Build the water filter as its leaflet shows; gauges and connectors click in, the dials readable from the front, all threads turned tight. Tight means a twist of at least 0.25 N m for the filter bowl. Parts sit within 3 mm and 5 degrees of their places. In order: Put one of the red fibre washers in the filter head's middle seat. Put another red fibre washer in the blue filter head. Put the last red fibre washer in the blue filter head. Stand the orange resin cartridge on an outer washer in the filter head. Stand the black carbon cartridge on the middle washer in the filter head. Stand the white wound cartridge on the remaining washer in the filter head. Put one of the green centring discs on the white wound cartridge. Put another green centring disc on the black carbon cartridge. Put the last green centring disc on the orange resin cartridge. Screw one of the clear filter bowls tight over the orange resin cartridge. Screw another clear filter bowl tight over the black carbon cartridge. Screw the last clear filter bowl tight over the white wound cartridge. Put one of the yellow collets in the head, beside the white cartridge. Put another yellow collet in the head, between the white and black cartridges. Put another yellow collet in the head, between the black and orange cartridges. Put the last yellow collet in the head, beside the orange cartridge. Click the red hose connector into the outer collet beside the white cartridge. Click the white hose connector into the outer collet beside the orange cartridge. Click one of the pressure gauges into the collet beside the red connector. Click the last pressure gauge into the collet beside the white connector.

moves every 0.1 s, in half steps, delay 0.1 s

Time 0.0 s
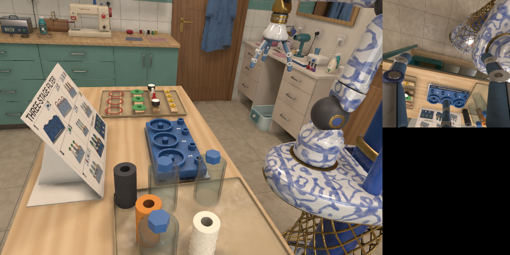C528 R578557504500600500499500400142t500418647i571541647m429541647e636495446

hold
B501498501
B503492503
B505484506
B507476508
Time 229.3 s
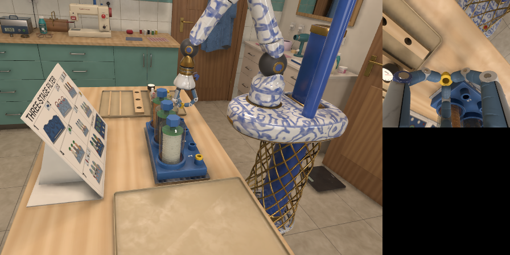C528 R500613505493600499537501407019t500480632i516509632m487507631e553484507

R544490383492544507500
R545492381491544505500
R545494381491542505500
R543496381491538505500
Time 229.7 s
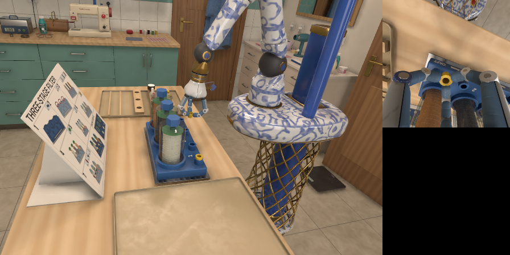C528 R509611480488599497505498400019t500480632i516509632m487507631e563483496

R542496380491536505500
R534496386493530504500e536512440
R502496399494520501500e516520441
R470500411496510500500i495497498m504496497e492528447
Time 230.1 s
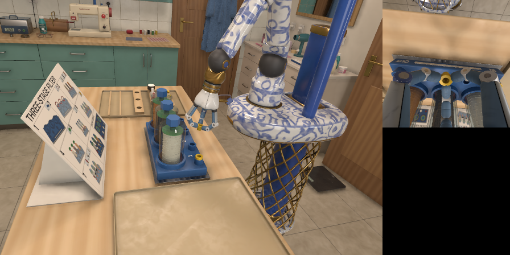C528 R516610455483599496481493402019t500480632i516509632m487507631e569485483

R462514441e475528459
R472524470
R487518489498500501500
Ri496497498m503497498
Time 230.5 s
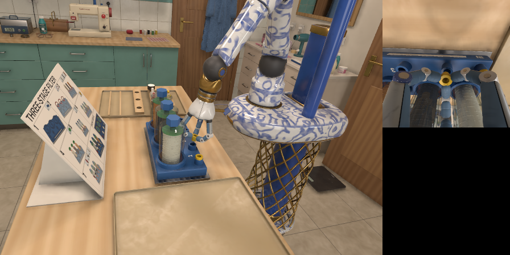C528 R510614444484599496478493403019t500480632i516509633m487507631e565490476

Rt500503499i498498499
hold
hold
Rt500503498i497498498m502497498
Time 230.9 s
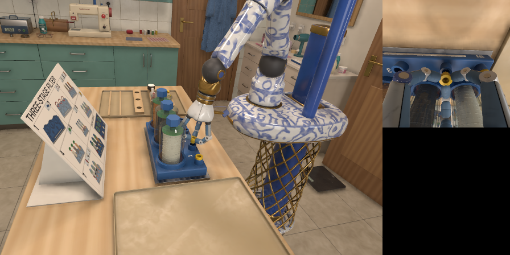C528 R510614443483598496478492403020t500480632i516509633m486507632e565490476

R498502501499500498500
R497506499500500496500
R497510499499500494500
R500508500497500495500
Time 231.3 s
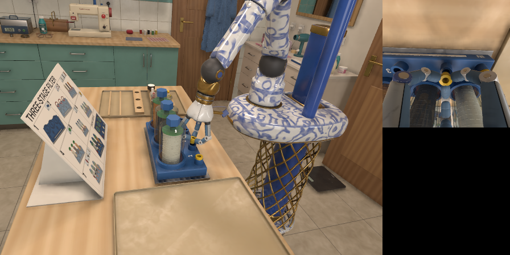C528 R509615443485599495478492403020t500480632i516509633m486507632e563491476

R501504502498500496500
R503502501500500496500
R502504499501500490500
R497506499504500486500
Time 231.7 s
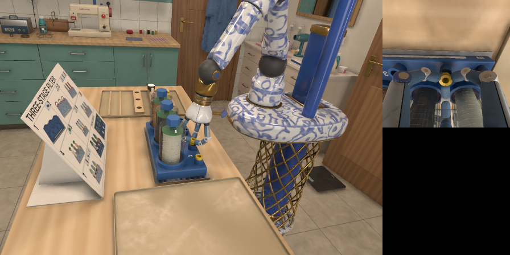C528 R510616443489599495478492403020t500480632i516509633m486507632e560492476

R494508501507500483500
R496508500506498481500
R496506500503498485500
R498504501501500490500
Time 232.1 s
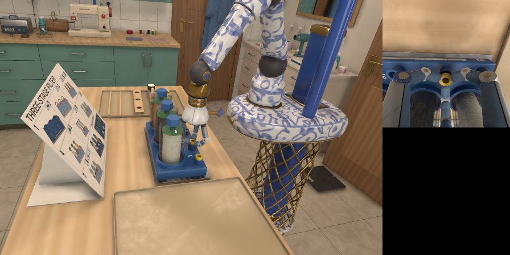C528 R509618443501600498478499403020t500480632i516509633m486507632e555495475

hold
hold
Ri498497498m503498498
hold
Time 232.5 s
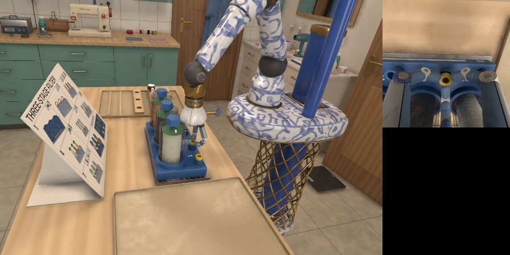C528 R509618443504600499478500403020t500480632i516509633m486507632e554496475

Rt500502499i499499499m501499499
Rt500501500i499500500m500499500
Rt500499500i500501500m499500500
Rt500498500i501501500m498501500
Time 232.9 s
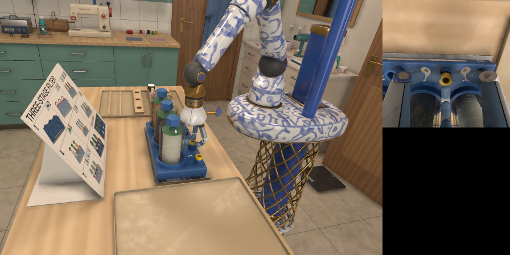C528 R509618443504600499478500403021t500480632i517509633m486507632e554496475

Rt500497500i502501500m498501500
Rt500497500i503501500m497501500
Rt500496500i504503500m494504500
Rt500498500
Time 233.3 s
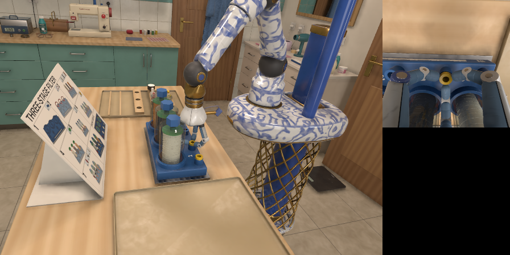C528 R509618443504600499478500403026t500476632i519510633m483508632e554496475

Rm496503501
Rm498502501
R501488502
R504468503
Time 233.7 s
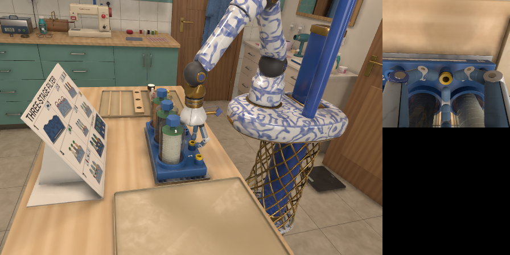C528 R509618443504600499478500403034t500475632i521513633m479512633e554495475

R518462520
R540474544
R539488572500506500500
R514500594502514499500
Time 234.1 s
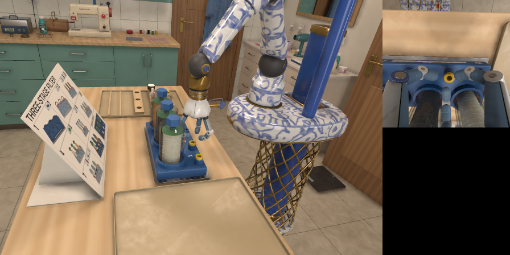C528 R515612450504600498477499403034t500475632i522513633m478512633e560489483

R485506608502524499500
R468506613503530501500
R462506618503534501500
R458506620503538501500e476500527
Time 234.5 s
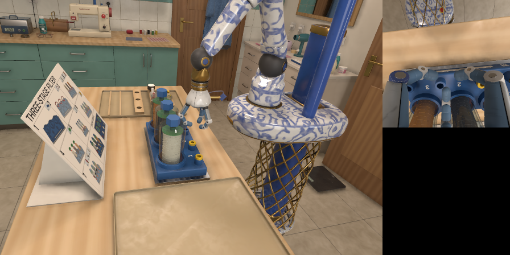C528 R511613473503600498460500409034t500475632i522513633m478512633e557486492

R458508620503542501500
R459508618503542501500
R459506618503544501500
R459506618504544503500
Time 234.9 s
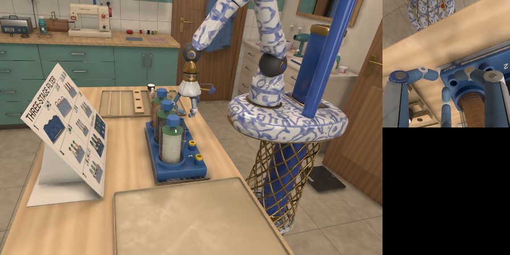C528 R503614499503600498434500425034t500475632i522513633m478512633e550487499

R459508618504542503500
R460510619503542501500
R459510618503540501500
R457508619504538503500e452530533
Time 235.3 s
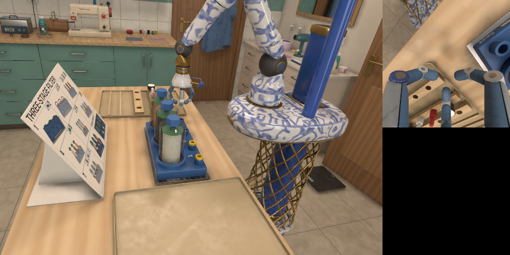C528 R494616524502600499413501450034t500475632i522513633m478512633e540491507

R459508618502534504500e453532535
R461508617501532502500
R460508615501524502500
R461510609501514502500
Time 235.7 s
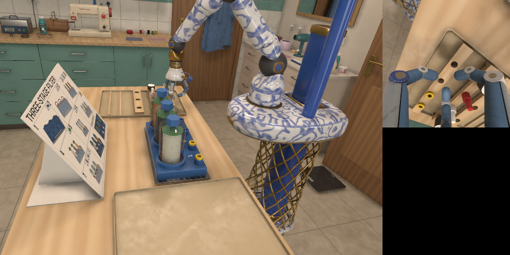C528 R485618550501600499404501473034t500475632i522513633m478512633e529499516

R470516589
R481526553
R490524524
R497512506
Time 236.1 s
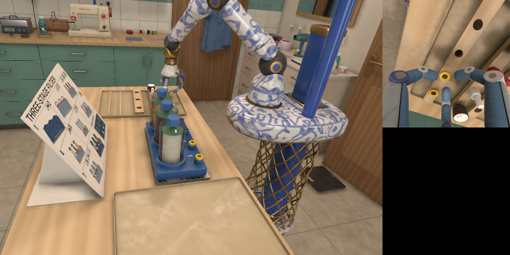C528 R480622566501600499403501477034t500475632i522513633m478512633e523506524

hold
hold
hold
R499508503
